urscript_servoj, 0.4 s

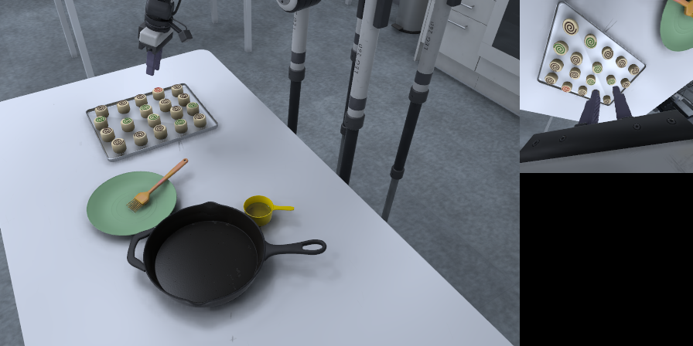R joints 82 105 -90 134 -94 77 98, 626 -113 964, 23 -11 -97, 69 72 8, 24. Torso joints 663. Base. Camera 923 977 1590, -37 -63 -68, -87 50 0
servoj([1.4325, 1.8297, -1.5642, 2.3313, -1.6341, 1.3485, 1.7122])
rq_move(199)
set_torso([0.663])
set_base([0.000, 0.000, 0.0000])

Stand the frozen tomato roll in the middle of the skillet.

servoj([1.5073, 1.8231, -1.5449, 2.0556, -1.3774, 1.4520, 1.7399])
set_base([0.000, 0.000, 0.0002])
